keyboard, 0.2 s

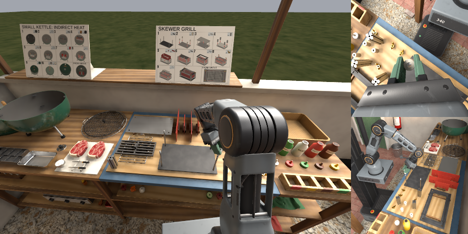R 201 519 396, 40 78 -48, -77 0 -64, 22. Base. Camera 718, 0 63 77, 100 0 0

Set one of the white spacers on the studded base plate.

> f8 x22
